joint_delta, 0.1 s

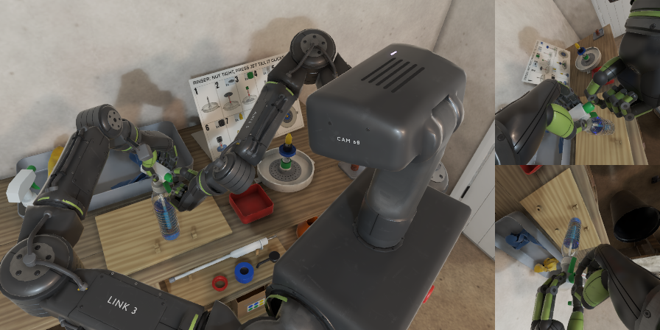R joints 117 11 -115 120 51 -67 -57, 489 21 1087, 99 12 -8, -10 16 -98, 0, tips 17 41 104, 19 53 106, 7 45 65, -10 43 58, -22 41 53. L joints 97 26 -87 78 117 -68 -39, 519 21 1088, 0 1 -100, -4 100 1, 22, tips 13 -26 124, 21 -63 125, 5 -63 125, -12 -62 122, -28 -60 109. Torso joints 452. Base. Camera -39 350 1694, 48 -55 -68, -75 -67 1

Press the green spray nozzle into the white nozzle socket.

R500500500500500500500518t499482503i497518502m500499508r500499504l500499503 L500499500499499500500485t503465486i499519493m500509496r500505498l500500500 B500500500
